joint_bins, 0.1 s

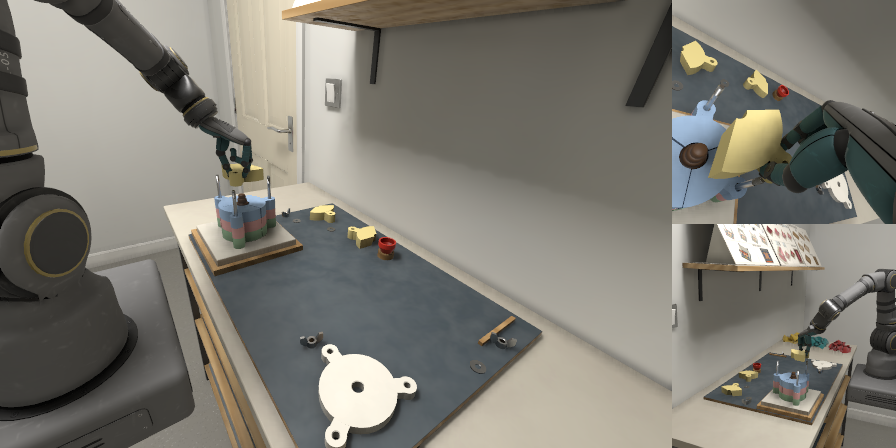R joints -54 4 1 112 -41 67 105, 358 237 214, 1 0 -100, 84 -54 0, 8, tips 15 24 104, 13 52 106, 6 38 52. Torso joints 570. Base. Camera 169 -379 409, 53 72 -45, 82 -57 5

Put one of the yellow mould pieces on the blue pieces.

128 127 128 131 127 126 130 0 128 128 128 128 128 128 128 128 128 128 128 128 128
